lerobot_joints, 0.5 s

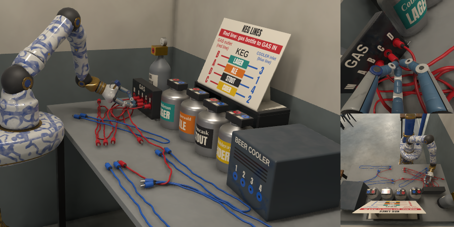R joints -32 49 9 110 69 -61 134, 601 190 824, 84 -32 -44, -51 -19 -84, 1, tips 0 -4 147, 12 7 148, -4 5 146. Torso joints 466. Base. Camera -203 -1610 1478, 46 82 -33, 88 -47 6
{"j1.pos": -31.5, "j2.pos": 48.8, "j3.pos": 9.5, "j4.pos": 110.2, "j5.pos": 69.4, "j6.pos": -60.6, "j7.pos": 133.6, "grip.pos": 1, "thumb_x.pos": 0.0, "thumb_y.pos": -4.5, "thumb_z.pos": 146.8, "index_x.pos": 12.4, "index_y.pos": 6.8, "index_z.pos": 147.9, "middle_x.pos": -4.5, "middle_y.pos": 5.0, "middle_z.pos": 146.0, "t1.pos": 465.8, "forward.pos": 0.0, "left.pos": 0.0, "turn_left.pos": 0.0}

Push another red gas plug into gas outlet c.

{"j1.pos": -32.2, "j2.pos": 49.0, "j3.pos": 9.3, "j4.pos": 111.2, "j5.pos": 68.4, "j6.pos": -62.4, "j7.pos": 135.8, "grip.pos": 0, "thumb_x.pos": 0.0, "thumb_y.pos": 4.7, "thumb_z.pos": 141.3, "index_x.pos": -1.9, "index_y.pos": -1.3, "index_z.pos": 140.2, "middle_x.pos": 5.1, "middle_y.pos": -2.4, "middle_z.pos": 139.9, "t1.pos": 465.7, "forward.pos": 0.3, "left.pos": 0.0, "turn_left.pos": 0.0}
